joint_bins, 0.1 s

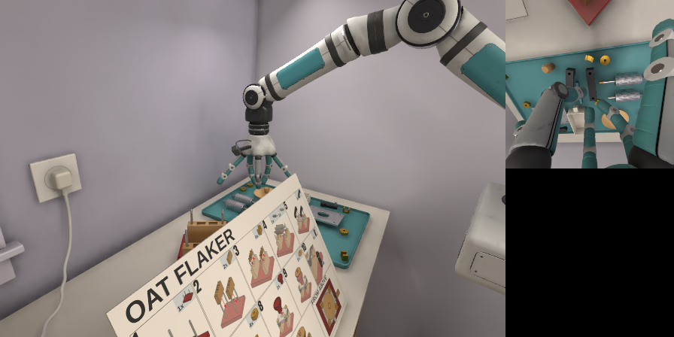R joints -11 45 77 1 62 61, 673 126 919, -7 1 -100, 64 -77 -5, 25, tips 0 -21 147, 113 -36 129, 12 17 147, -12 17 146, -111 -36 131. Torso joints 661. Base. Camera 166 722 1259, 62 -70 -36, -73 -68 4

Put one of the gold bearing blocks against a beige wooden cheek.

133 131 126 129 127 148 41 128 128 128 128 128 128 128 128 128 128 128 128 128 128 128 128 128 128 128
